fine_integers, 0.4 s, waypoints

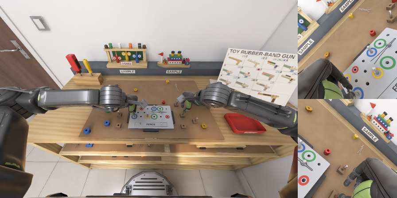R 434 -186 80, 1 1 -100, 100 9 1, 7, tips 15 31 124, 15 63 126, 6 43 74, -10 40 66, -22 39 59. L 418 79 69, -4 -1 -100, -97 24 4, 0, tips 15 -36 124, 16 -55 126, 7 -45 65, -10 -41 59, -22 -41 53. Base. Head 0 46. Camera 103 -1 493, 69 0 -72, 0 -100 0
43398,-18631,7993,21173,23187,171,701,1486,3112,12442,1540,6307,12565,600,4320,7442,-1016,4000,6600,-2179,3897,5931,41818,7949,6917,19170,-24461,-309,0,1509,-3632,12436,1610,-5473,12602,666,-4471,6523,-984,-4143,5870,-2150,-4080,5317,0,0,0,24,8020

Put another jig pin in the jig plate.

43177,-19394,7244,21147,23212,122,699,1493,3127,12449,1526,6300,12561,576,4340,7365,-1017,4001,6573,-2154,3888,5929,41795,7982,6932,19140,-24502,-279,0,1584,-4359,12233,1714,-4701,12355,666,-4478,6522,-1005,-4101,5916,-2108,-4080,5313,-41,68,0,20,8020
